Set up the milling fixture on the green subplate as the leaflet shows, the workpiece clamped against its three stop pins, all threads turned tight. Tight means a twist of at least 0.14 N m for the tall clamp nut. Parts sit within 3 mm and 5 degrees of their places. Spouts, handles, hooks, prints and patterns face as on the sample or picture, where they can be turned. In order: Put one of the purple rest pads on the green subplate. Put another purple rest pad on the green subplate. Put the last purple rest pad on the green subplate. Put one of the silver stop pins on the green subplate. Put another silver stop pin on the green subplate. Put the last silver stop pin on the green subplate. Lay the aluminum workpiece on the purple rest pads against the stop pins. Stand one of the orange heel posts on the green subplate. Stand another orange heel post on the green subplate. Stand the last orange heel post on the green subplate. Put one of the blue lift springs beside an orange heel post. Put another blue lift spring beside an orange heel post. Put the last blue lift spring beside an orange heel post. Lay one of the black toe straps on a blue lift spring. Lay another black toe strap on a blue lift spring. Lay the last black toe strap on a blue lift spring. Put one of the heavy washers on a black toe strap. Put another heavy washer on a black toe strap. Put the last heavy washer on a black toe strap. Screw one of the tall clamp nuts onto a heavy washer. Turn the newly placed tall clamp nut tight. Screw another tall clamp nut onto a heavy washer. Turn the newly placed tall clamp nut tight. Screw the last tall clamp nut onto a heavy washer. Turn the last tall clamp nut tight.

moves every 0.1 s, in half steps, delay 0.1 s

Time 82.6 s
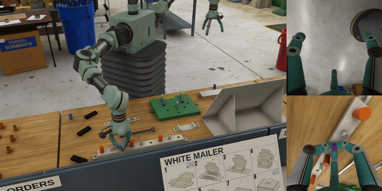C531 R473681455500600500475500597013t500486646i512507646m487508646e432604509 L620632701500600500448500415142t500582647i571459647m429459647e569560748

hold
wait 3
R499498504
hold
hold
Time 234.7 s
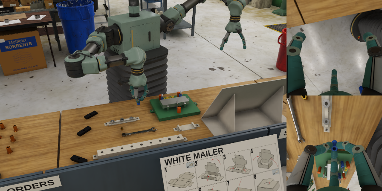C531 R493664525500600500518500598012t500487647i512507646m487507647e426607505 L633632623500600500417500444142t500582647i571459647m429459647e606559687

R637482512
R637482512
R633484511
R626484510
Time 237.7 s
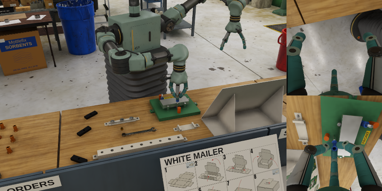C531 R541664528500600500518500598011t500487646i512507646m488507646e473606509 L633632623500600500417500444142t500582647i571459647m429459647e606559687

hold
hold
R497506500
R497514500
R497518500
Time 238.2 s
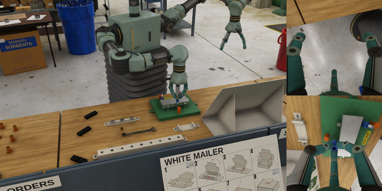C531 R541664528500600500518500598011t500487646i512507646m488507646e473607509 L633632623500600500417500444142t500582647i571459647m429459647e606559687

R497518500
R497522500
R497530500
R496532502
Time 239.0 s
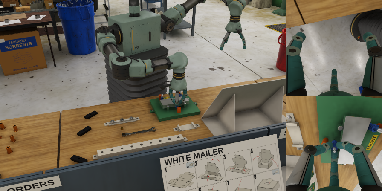C531 R541673528500600500518500598011t500487646i512507646m488507646e473613510 L633632623500600500417500444142t500582647i571459647m429459647e606559687

hold
R499496502
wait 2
Rt500506497i493495496m508495495
Rt500502499i498498499m503498499
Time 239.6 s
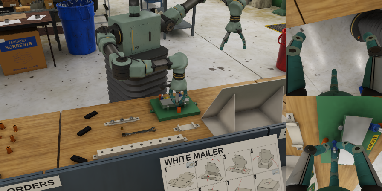C531 R541674528500600500518500598011t500487646i512507646m488507646e473613510 L633632623500600500417500444142t500582647i571459647m429459647e606559687

Rt500499500i501500500m499500500
Rt500498500i502501500m498501500
Rt500497500i503502500m497502500
Rt500496500i504502500m497502500
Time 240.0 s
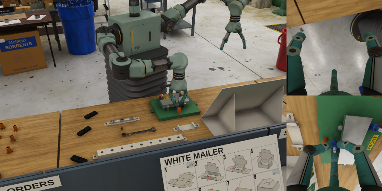C531 R541674528500600500518500598016t500485647i514508646m486508647e473613510 L633632623500600500417500444142t500582647i571459647m429459647e606559687

Rt500488500i510506500m490506500
Rt500485500i512507500m488507500
Rt500486500i511507500
Rt500493500i507504500
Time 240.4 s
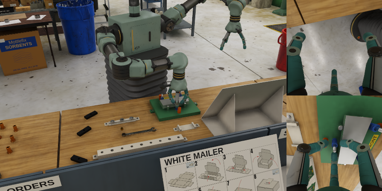C531 R541674528500600500518500598038t500472647i523513646m476514647e473613510 L633632623500600500417500444142t500582647i571459647m429459647e606559687

Ri504502501
hold
hold
Ri501500500
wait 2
R497496500
R497484500
R494468500
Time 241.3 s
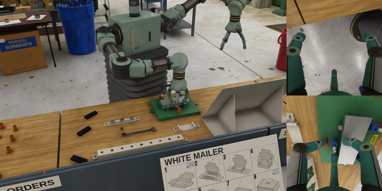C531 R541674528500600500518500598048t500468647i528516646m473516647e473613510 L633632623500600500417500444142t500582647i571459647m429459647e606559687

R489452501
R480446502500498500500
R463456500500494500500
R445474500500488500500
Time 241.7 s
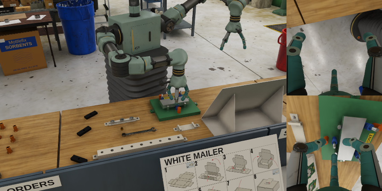C531 R540668528500600500518500598048t500468647i528516646m473516647e472609509 L633632623500600500417500444142t500582647i571459647m429459647e606559687

R420492498500482500500
R399502498500476500500
R379508497500472500500
R366510497500468500500
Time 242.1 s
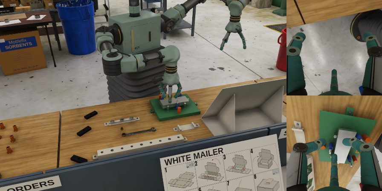C531 R529665527500600500509500600048t500468647i528516646m473516647e461607506 L633632623500600500417500444142t500582647i571459647m429459647e606559687

R361512497500468500500
R358510497502466501500
R358510497502468501500
R358510497502466501500
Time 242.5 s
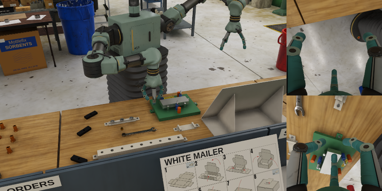C531 R507667527501600500491500600048t500468647i528516646m473516647e440607504 L633632623500600500417500444142t500582647i571459647m429459647e606559687

R358512497500468500500
R359512499500468500500
R359512499500468500500
R359510499500466500500
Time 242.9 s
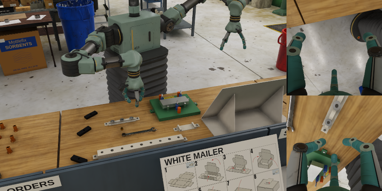C531 R483669526501600500472500596048t500468647i528516646m473516647e415606508 L633632623500600500417500444142t500582647i571459647m429459647e606559687

R358510497500466500500
R358510497499466502500
R359512499500468503500
R359512499502468501500
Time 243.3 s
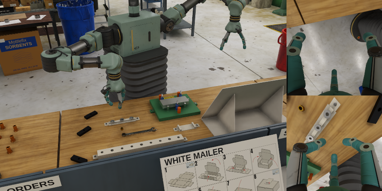C531 R459671525501600500453500589048t500468647i528516646m473516647e389606521 L633632623500600500417500444142t500582647i571459647m429459647e606559687

R364512500502468501500
R372510499500468500500
R392508500500474500500
R413506500499480502500
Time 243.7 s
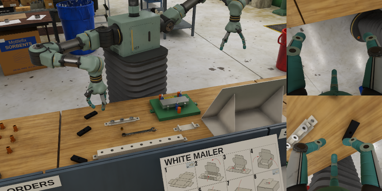C531 R437674525500600501438500578048t500468647i528516646m473516647e369605541 L632632623500600500417500444142t500582647i571459647m429459647e606559687

R440512499499486502500e468504557
R459518499499490502500
R476526501500494500500
R487526500
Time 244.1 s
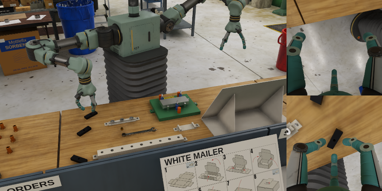C531 R425675525500600500431500572048t500468647i528516646m473516647e361606553 L632632623500600500417500444142t500582647i571459647m429459647e606560687

R496520502
hold
hold
hold
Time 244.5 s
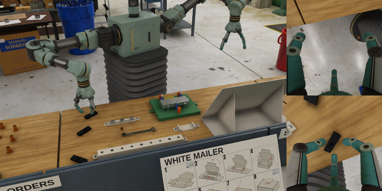C531 R423680524500600500430500571048t500468647i528516646m473516647e361606554 L632632623500600500417500444142t500582647i571459647m429459647e605560687

R499498502
hold
hold
R502498501
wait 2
R499498502
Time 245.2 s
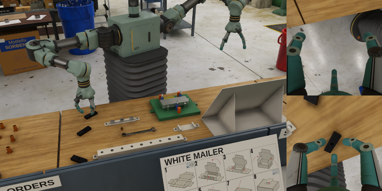C531 R423680524500600500430500571048t500468647i528516646m473516647e361606553 L632632623500600500417500444142t500582647i571459647m429459647e606560687

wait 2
R500506506500498500500
R502512510500496500500
R504516511500494500500
R502514510
R502514507500496500500
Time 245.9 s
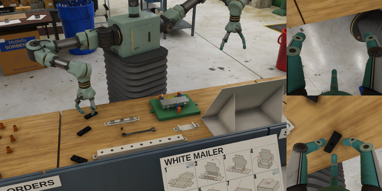C531 R424682525500600500428500570048t500468647i528516646m473516647e361606553 L632632623500600500417500444142t500582647i571459647m429459647e606560687

R500514506
R500516503
R499518502
R499514502
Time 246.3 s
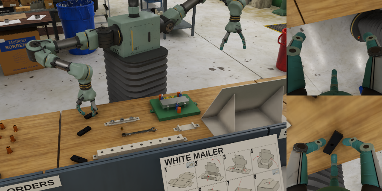C531 R424684526500600500427500568048t500468647i528516646m473516647e362606552 L633632623500600500417500444142t500582647i571459647m429459647e606560687

hold
hold
hold
Rt500505500i497498500m504498500
Rt500506500i496498500m505497500
